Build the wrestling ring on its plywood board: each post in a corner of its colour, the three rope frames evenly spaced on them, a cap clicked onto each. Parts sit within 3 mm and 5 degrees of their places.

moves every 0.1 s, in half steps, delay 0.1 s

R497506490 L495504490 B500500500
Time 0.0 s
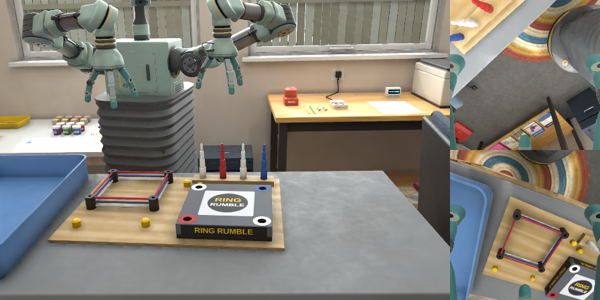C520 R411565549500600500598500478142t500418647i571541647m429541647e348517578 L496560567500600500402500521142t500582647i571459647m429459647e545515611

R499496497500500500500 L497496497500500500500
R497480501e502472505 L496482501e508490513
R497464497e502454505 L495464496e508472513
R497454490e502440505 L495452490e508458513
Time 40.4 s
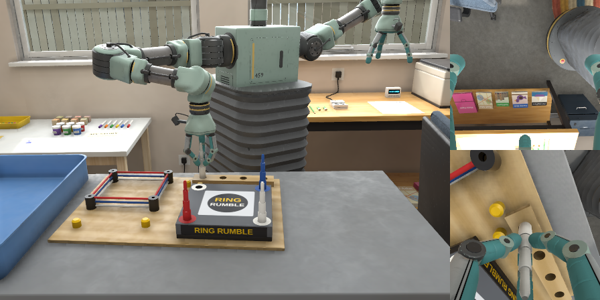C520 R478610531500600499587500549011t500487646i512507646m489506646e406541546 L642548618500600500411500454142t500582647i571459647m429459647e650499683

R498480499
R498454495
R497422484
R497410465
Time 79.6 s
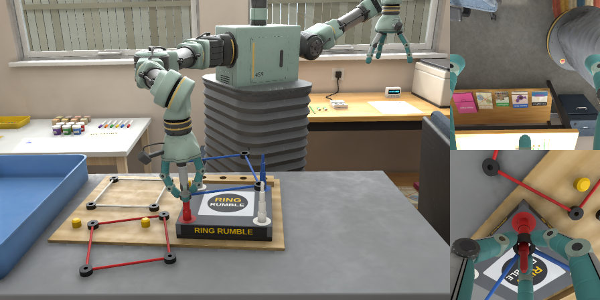C520 R472601457503600503485497599021t500481646i516507647m484510645e442541519 L642549618500600500411500454142t500582647i571459647m429459647e650499683

R497474497t499520489i479491488m522483484
R499466497t499520489m522482484
R499462497t499520490
R499462496t499517491i483491490m519485487
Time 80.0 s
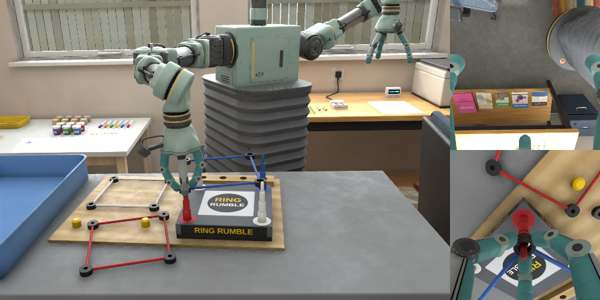C520 R472596457503600503484498599021t500482646i515509647m484510646e442539520 L642549618500600500411500454142t500582647i571459647m429459647e650499683

R498462495t499518491i481490489m521484485
R498464495t499520489i479488486m525482482
R497468497t499520489i477487485m526481480
R499480497t499518491i481487488m524484484
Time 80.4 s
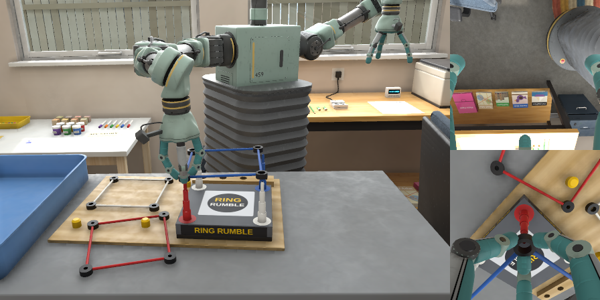C520 R472588457503600503484498599020t500482645i513510646m482508646e442535520 L642549618500600500411500454142t500582647i571459647m429459647e650499683

Rt499514493i487489493m519489489
Rt499514493i488489493m520490489
R497502497t498514493m522489487
Rt498514493i487489492
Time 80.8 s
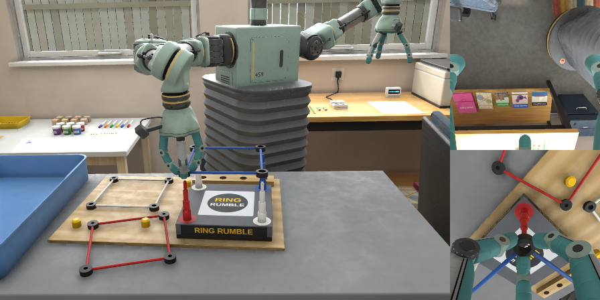C520 R472586457503600503485497599021t500482645i514510646m482508646e442534520 L642549618500600500411500454142t500582647i571459647m429459647e650499683

Rt498514493i487489492
R499502497503500499500t498514493
R499502497503502499500t498514493
R499504496503504499500t498514493m521488487
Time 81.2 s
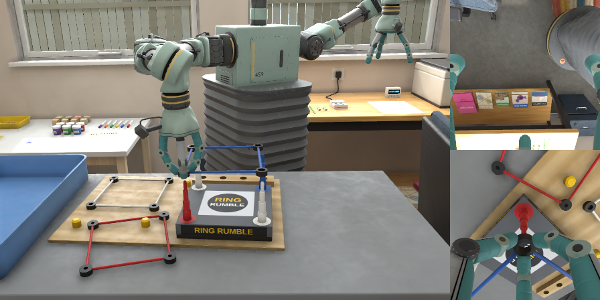C520 R472586457503600504485497599021t500482646i514510646m482509646e443534520 L642549618500600500411500454142t500582647i571459647m429459647e650499683

R499504496503504499500t498514493
R499504496503504499500t498514493m521489487
R499504497503504499500t498514493i487489491
R497504497503504499500t498514494
